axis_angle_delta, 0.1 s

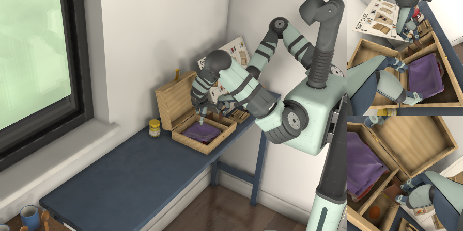R 475 -105 83, 9 1 -100, 100 0 9, 0, tips 13 32 104, 20 44 106, 5 45 105, -9 36 47. L 476 61 132, -1 1 -100, -48 88 1, 62, tips 12 -2 104, 20 -76 105, 5 -77 105, -9 -34 55. Base. Camera -331 1379 1119, 50 -68 -54, -80 -60 2

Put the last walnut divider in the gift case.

right position: 0.0 -0.1 -0.1; rotation: 0.87 -0.31 -0.38 2.7; gripper: 0.0; thumb: 0.2 1.2 -0.4; index: -0.2 -0.6 -0.2; middle: 0.0 -0.4 -0.2; ring: 0.0 0.0 0.0
left position: 0.0 0.0 0.0; gripper: 6.2; thumb: 0.0 -0.1 0.0; index: 0.0 0.1 0.0; middle: 0.0 0.0 0.0; ring: 0.0 0.0 0.0
base: 0.0 0.0 0.0
